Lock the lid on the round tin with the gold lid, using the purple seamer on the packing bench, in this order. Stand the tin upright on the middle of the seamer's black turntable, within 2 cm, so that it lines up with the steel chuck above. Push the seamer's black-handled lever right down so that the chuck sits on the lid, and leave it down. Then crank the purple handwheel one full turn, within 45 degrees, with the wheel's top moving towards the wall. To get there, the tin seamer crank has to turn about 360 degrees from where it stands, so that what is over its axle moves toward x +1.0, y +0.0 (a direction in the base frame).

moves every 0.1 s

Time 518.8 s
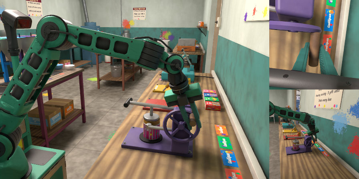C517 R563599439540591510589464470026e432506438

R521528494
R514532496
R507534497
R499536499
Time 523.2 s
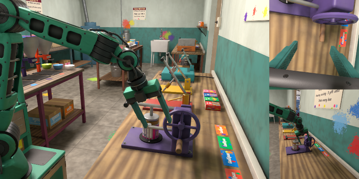C517 R525593438541591510588463469090e396492433

hold
hold
hold
hold
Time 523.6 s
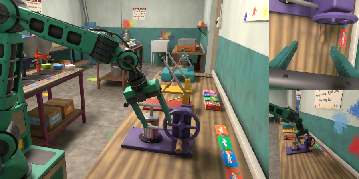C517 R525593438541591510588464469090e396492433

hold
hold
hold
hold
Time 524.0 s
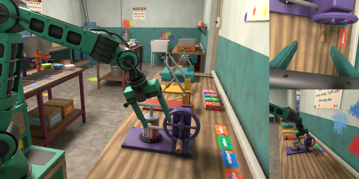C517 R525593438541591510588464469090e396492433

hold
hold
hold
hold
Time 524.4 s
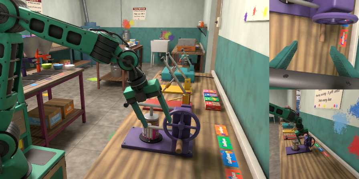C517 R525593438541591510588464469090e396492433

done
